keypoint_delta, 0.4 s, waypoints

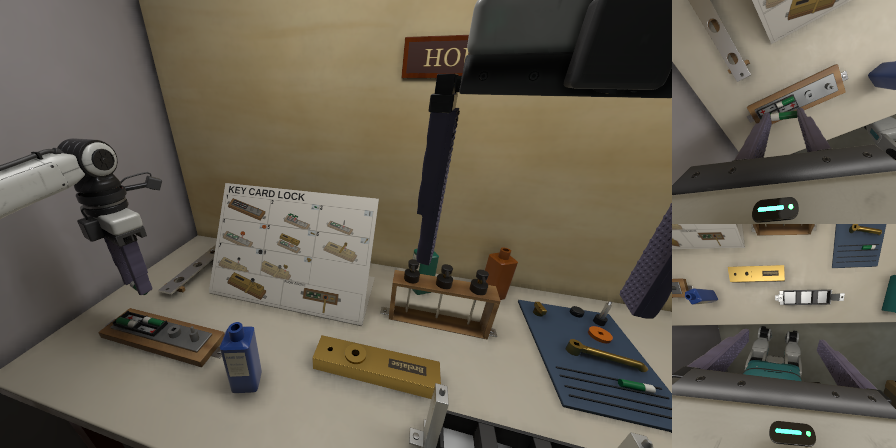R 140 126 177, 0 100 0, 90 0 -43, 128. L -414 376 474, 0 100 0, 84 0 -54, 49. Base. Camera 519, 0 45 89, 100 0 0

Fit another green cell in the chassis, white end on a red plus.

R500500500 L454555513503500517496500482 B500500500
